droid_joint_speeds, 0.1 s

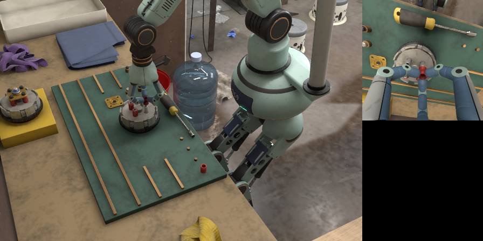R joints -4 18 107 -1 46 -68, 441 35 119, -1 0 -100, 28 96 -1, 13, tips 0 -14 132, 13 7 132, -13 7 132. Torso joints 228. Base. Camera 785 989 940, -33 -67 -67, -90 44 0

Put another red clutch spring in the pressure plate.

[0.00, 0.00, 0.00, 0.00, 0.00, 0.00, 1.00, 0.000, 0.000, 0.000, 0.000, 0.000, 0.000, 0.000, 0.000, 0.000, 0.000, 0.000, 0.000, 0.00]
